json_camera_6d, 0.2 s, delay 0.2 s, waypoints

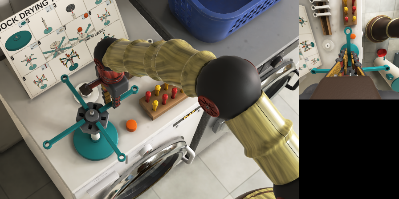R -108 4 1385, -5 41 91, 58 75 -31, 11. Base. Camera 1496, 5 -41 -91
{"arm": {"position": [-0.108, 0.004, 1.385], "rotation": [0.814, -0.513, 0.273, 0.579, 0.755, -0.308], "gripper": 0.011}, "base": [0.000, 0.000, 0.000]}

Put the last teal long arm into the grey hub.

{"arm": {"position": [-0.107, 0.002, 1.387], "rotation": [0.809, -0.519, 0.275, 0.586, 0.750, -0.306], "gripper": 0.000}, "base": [-0.001, 0.000, 0.000]}
